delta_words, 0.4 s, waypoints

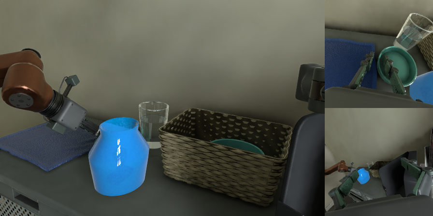R 179 41 199, -4 7 100, 100 1 3, 138. L -154 324 723, 52 65 55, 73 0 -68, 36. Camera 353, 1 31 95, 100 -3 0

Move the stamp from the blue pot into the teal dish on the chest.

R right 0 L left 1 up 92 near 38 tipnear 1 cw 13 tipleft 9
